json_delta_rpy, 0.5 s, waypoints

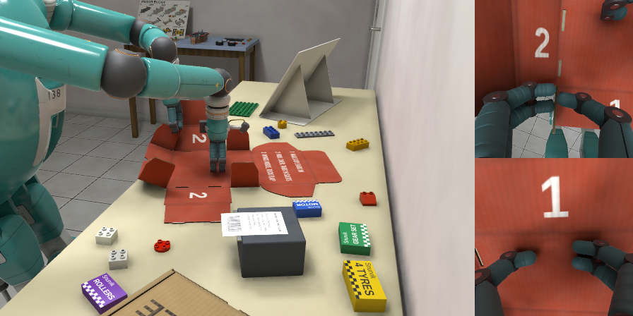R 532 0 4, -1 6 -100, 0 -100 -6, 43, tips 0 -31 129, 12 30 130, -12 30 131. L 418 117 65, 10 6 -99, 1 -100 -6, 1, tips 0 13 130, 12 -6 131, -12 -6 130. Base. Camera 505 -1075 498, 7 91 -40, 100 -7 1

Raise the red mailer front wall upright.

{"right": {"position": {"x": -1.6, "y": 0.0, "z": -17.0}, "rotation": {"roll": 1.3, "pitch": 0.8, "yaw": 0.4}, "grip": 0.38, "thumb": {"thumb_x": 0.0, "thumb_y": 0.1, "thumb_z": 0.0}, "index": {"index_x": 0.0, "index_y": 6.0, "index_z": 6.1}, "middle": {"middle_x": 0.0, "middle_y": 3.3, "middle_z": 4.0}}, "left": {"position": {"x": -75.3, "y": -46.2, "z": 9.8}, "rotation": {"roll": -10.3, "pitch": -5.3, "yaw": 28.7}, "grip": 0.34, "thumb": {"thumb_x": 0.0, "thumb_y": 17.5, "thumb_z": -0.6}, "index": {"index_x": 0.0, "index_y": -24.1, "index_z": -0.3}, "middle": {"middle_x": 0.0, "middle_y": -23.5, "middle_z": 0.2}}, "base": {"forward": -0.1, "left": 0.0, "turn_left": 0.0}}
